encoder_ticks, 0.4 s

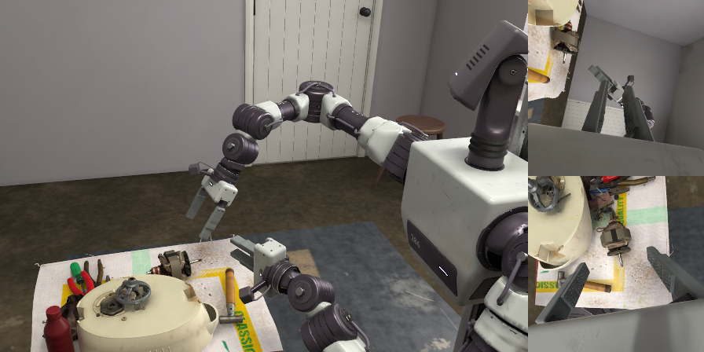R joints 114 75 -114 111 -57 -8 -67, 541 -397 155, 52 10 -85, 20 -98 1, 100. L joints 28 8 -48 116 -18 -31 -54, 487 -186 219, 50 -86 1, 0 1 100, 24. Torso joints 481. Camera 657 718 828, -23 -87 -43, -97 24 2
3340,2898,754,3307,1396,1961,1281,100,2369,2143,1498,3367,1846,1693,1436,24,481

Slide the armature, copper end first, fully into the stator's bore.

done
